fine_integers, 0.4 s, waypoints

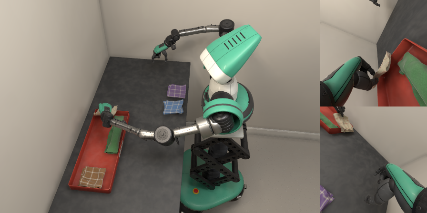R 420 -423 1020, 0 1 -100, 98 17 0, 47, tips 15 4 124, 15 89 125, 6 43 74, -10 40 66, -21 39 59. L 708 33 947, 50 -29 -82, 0 94 -34, 0, tips 15 -38 124, 16 -55 125, 7 -45 65, -10 -42 58, -21 -41 52. Base. Camera 229 1108 2229, 8 -67 -74, -99 -12 0
42049,-42271,102002,-20158,-24013,-106,4663,1514,449,12437,1476,8894,12526,645,4330,7437,-984,4012,6609,-2112,3921,5926,70811,3343,94749,-1170,25880,-4472,0,1516,-3833,12391,1627,-5452,12509,673,-4469,6459,-975,-4175,5820,-2125,-4082,5231,0,0,0

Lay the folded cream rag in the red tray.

42034,-42284,102008,-20159,-24014,-105,4690,1507,465,12433,1480,8914,12524,641,4291,7359,-988,4013,6563,-2088,3922,5928,70778,5391,91126,-1121,25935,-4225,0,1559,-4432,12196,1702,-4910,12321,671,-4469,6470,-986,-4172,5833,-2169,-4087,5184,6,2,-1
